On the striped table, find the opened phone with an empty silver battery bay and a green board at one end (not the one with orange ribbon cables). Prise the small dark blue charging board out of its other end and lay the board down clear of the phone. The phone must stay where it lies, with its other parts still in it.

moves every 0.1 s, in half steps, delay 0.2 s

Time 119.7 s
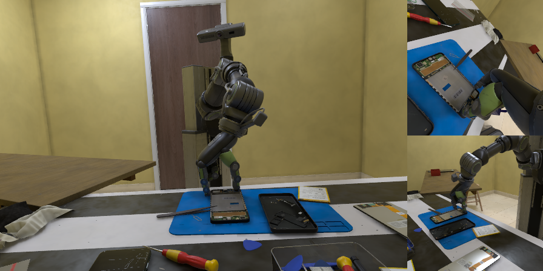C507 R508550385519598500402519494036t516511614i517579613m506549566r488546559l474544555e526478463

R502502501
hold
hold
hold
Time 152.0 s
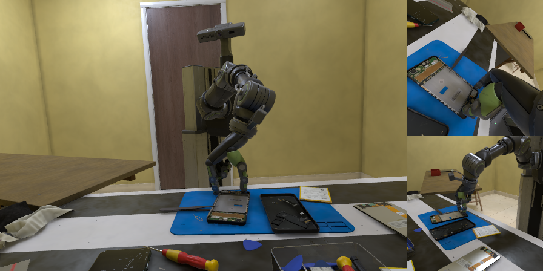C507 R513551385518598487405520523033t516514613i517578613m507550566r487546559l474544554e529481462

hold
hold
hold
hold
hold
hold
hold
hold
Rt500505500
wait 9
R499500502498502496500
R499500502497502493500
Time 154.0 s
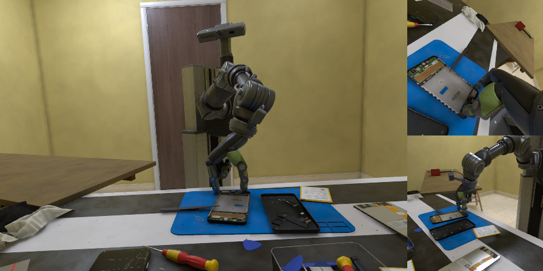C507 R513551385518597487405521523033t516514613i517577613m507550566r487546559l474544554e529481462

R499500502497502493500
R499500502499502494500
R499500502499502494500
R499500502499502494500
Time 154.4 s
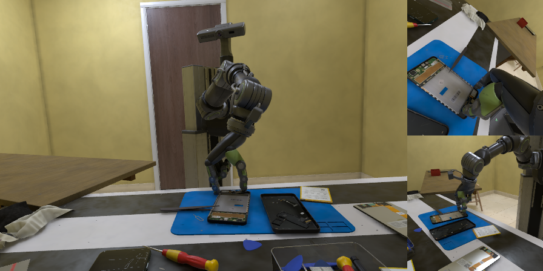C507 R513550385521597485406524524033t516514613i517577613m507550566r487546559l474544554e528480463

R500500500499502494500i500499500
hold
R502502501
hold
